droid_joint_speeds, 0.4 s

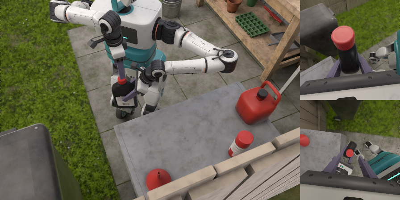R joints 126 -10 -85 65 -56 103 127, 356 114 294, 0 0 -100, -73 -69 0, 70. L joints 102 74 -99 139 -82 51 -6, 353 121 106, 21 -58 -78, -94 -35 1, 55. Torso joints 370. Camera 948 532 1121, -50 -23 -83, -39 92 -2

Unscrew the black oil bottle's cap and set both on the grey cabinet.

[-0.04, 0.01, -0.03, 0.06, -0.02, -0.05, 0.04, 0.46, 0.00, 0.00, 0.00, 0.00, 0.00, 0.00, 0.00, 0.65, 0.000]
